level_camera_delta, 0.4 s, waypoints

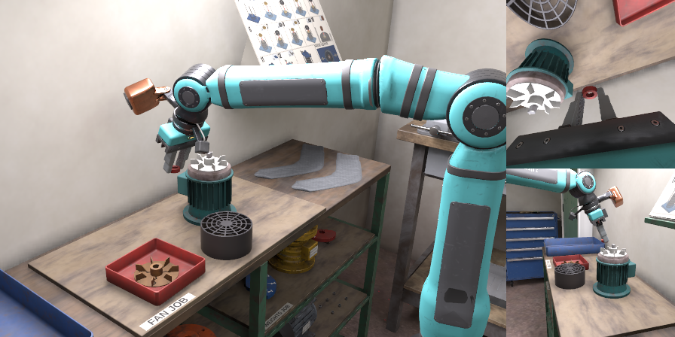R -174 470 1126, -29 91 30, -72 0 -70, 25. Camera 654, 1 39 92, 100 -2 0

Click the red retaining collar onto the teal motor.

R561446566500501500475
